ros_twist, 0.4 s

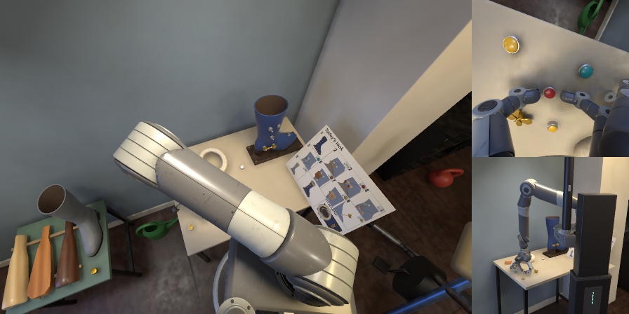R 312 367 9, -1 -1 -100, 75 66 -1, 34, tips 0 -30 158, 30 124 157, 0 27 161, -30 122 159. Base. Head 5 59. Camera 8 163 1004, 51 4 -86, 9 -100 0

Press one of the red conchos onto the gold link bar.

twist: {linear: {x: 0.000, y: 0.000, z: -0.002}, angular: {x: 0.00, y: 0.00, z: 0.00}}
gripper: {position: 0.031}
thumb: {thumb_x: 0.000, thumb_y: 0.007, thumb_z: 0.000}
index: {index_x: 0.000, index_y: 0.000, index_z: 0.000}
middle: {middle_x: 0.000, middle_y: -0.006, middle_z: 0.000}
ring: {ring_x: 0.000, ring_y: 0.000, ring_z: 0.000}
cmd_vel: {linear: {x: 0.000, y: 0.000}, angular: {z: 0.000}}
head: {pan: 0.00, tilt: 0.00}
